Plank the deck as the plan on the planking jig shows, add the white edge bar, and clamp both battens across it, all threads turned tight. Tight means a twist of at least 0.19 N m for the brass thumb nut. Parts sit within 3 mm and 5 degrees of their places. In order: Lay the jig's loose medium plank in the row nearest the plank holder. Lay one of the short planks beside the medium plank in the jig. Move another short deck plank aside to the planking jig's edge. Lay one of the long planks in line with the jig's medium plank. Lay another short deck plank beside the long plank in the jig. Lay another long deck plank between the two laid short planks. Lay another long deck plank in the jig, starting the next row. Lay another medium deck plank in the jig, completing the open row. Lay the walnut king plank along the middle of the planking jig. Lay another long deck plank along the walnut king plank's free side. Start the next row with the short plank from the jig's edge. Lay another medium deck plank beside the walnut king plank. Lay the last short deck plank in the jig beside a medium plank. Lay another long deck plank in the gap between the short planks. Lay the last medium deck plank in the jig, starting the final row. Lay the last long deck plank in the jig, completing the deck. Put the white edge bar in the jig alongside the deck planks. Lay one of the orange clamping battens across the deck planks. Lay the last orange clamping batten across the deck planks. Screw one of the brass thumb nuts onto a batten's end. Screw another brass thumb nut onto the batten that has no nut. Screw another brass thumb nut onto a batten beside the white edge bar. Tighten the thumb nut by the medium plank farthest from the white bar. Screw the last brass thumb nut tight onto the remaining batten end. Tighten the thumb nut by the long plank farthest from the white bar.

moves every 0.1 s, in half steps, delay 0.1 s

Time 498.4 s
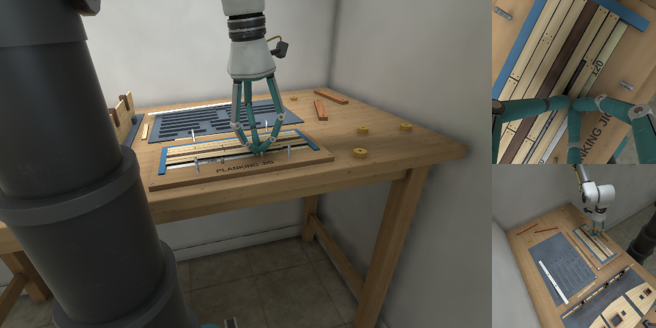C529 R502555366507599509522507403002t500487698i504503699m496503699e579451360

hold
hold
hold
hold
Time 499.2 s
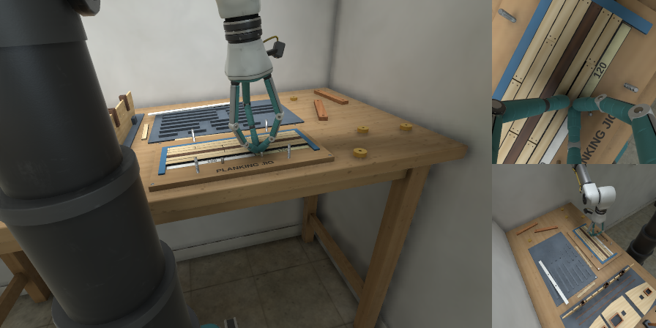C529 R502555367508599509522507403004t500487698i504503698m495503698e579451360

Rt500491502m488507502
Rt500496501
Rt500499500i502501500
R498494498t500504500i497498500m503498500
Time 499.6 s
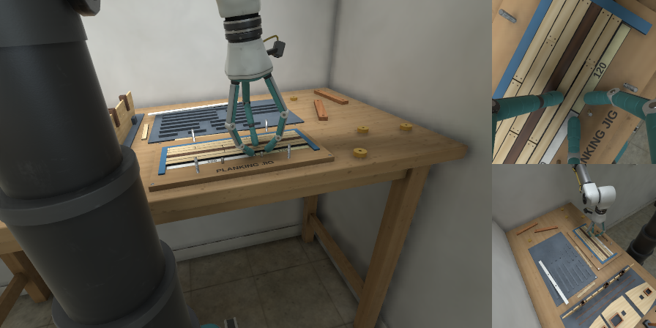C529 R502555367508599509522507403029t500479700i518511700m482510700e579451360

R494480499500502500500t500506500i496497500m505497500
R485464506498506500500t500506500i496497500
R467444522498514500500t500506500i496497500m505497500
R444436541496526501500t500506500i495497500m505497500
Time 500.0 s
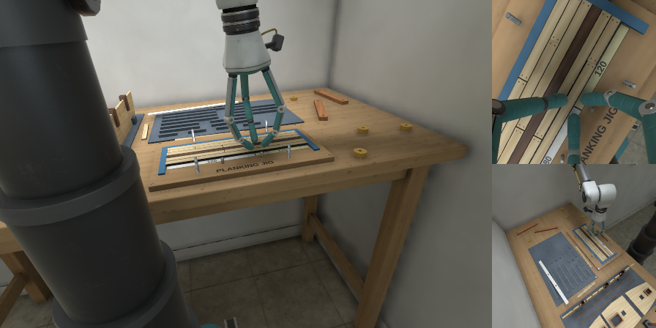C529 R500550369508599508518507402016t500486700i513507700m487507700e578451362

R416450567495540503500t500506500i495497500m505497500
R395472587495552505500t500506500i495497500m505497500e423552564
R382490597495562505500t500506500i495497500m505497500e406562568
R375496602495570507500t500505500i495497500m505497500e401558563
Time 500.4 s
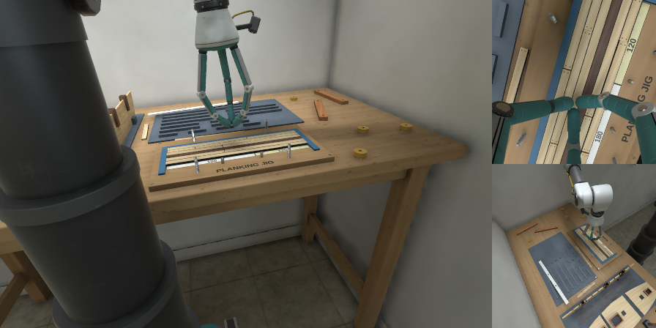C529 R483544382507600503490504401001t500494700i507504700m494504700e565459373

R375498600495574509500t500503499i498499499m502499499
R377498600497578510500t500507497i493496497m507496497
R379496601498580512500
R380498599498580512500t500506498
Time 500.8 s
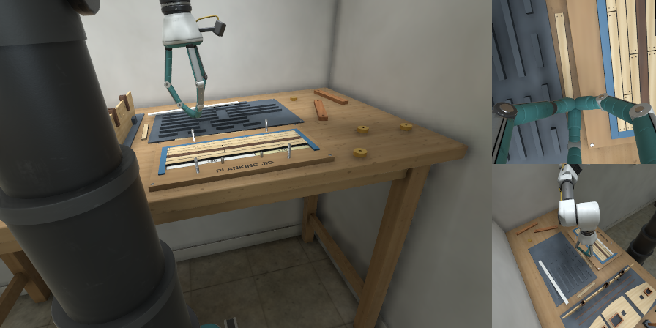C529 R461544400502600497445499416000t500496700i505504700m495504700e546469382

R380498599500578512500
R378498598503574510500
R378496598505570511500
R382502593505562509500
